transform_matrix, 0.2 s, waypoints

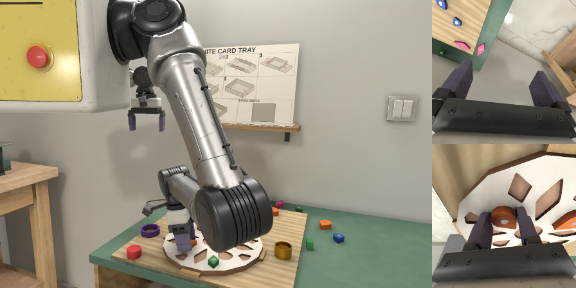R 163 -260 891, -1 -17 -98, 100 -5 0, 42. L 442 -76 1166, 0 0 -100, 0 100 0, 94. Base. Camera -552 -378 1290, 98 6 -18, 6 -100 1
right matrix: 0.048 0.999 -0.008 0.163 0.984 -0.049 -0.173 -0.260 -0.173 0.001 -0.985 0.891; gripper: 0.042
left matrix: -1.000 0.000 -0.001 0.442 0.000 1.000 0.000 -0.076 0.001 0.000 -1.000 1.166; gripper: 0.094
base: 0.000 0.000 0.000

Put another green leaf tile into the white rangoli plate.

right matrix: 0.057 0.998 -0.009 0.163 0.983 -0.057 -0.172 -0.260 -0.173 0.001 -0.985 0.891; gripper: 0.041
left matrix: -1.000 0.000 0.000 0.442 0.000 1.000 0.000 -0.076 0.000 0.000 -1.000 1.166
base: 0.000 0.000 0.001
